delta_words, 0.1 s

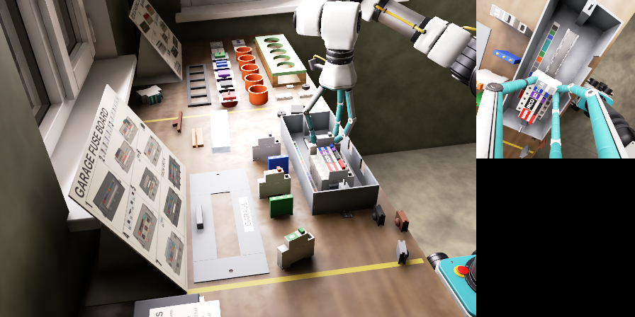R 207 573 926, 0 100 0, 99 0 11, 29, tips 0 -49 200, 6 4 200, -6 4 200. Base. Camera 666, -3 56 83, 100 6 0

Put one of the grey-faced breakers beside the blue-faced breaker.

R left 1 down 6 near 1 ccw 1 close 15t500513499i496490497m505491497 B500500500
